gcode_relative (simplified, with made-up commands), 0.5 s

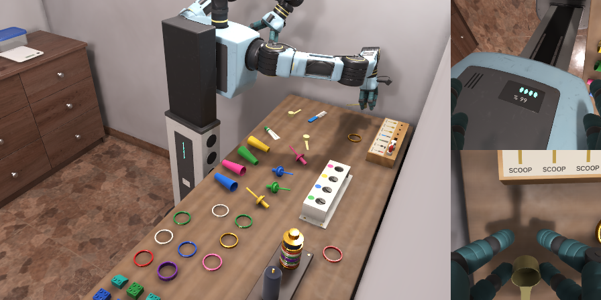R 512 -456 876, 2 -19 -98, -99 -17 1, 19, tips 19 -18 131, 19 17 131, -19 20 132, -19 -20 132. L 196 -74 1138, -49 34 -80, -6 -93 -36, 112, tips 19 66 131, 19 -66 131, -19 -66 131, -19 66 131. Base. Camera -953 -949 1665, 60 54 -59, 67 -74 0

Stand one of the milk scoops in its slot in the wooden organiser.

T1 G91 G1 X10.9 Y-54.0 Z26.1 A-20.4 B-2.7 C-0.4 S19.2
T1 M100 (middle) 0.0 -1.9 -1.1
T1 M100 (ring) 0.0 2.7 -1.2
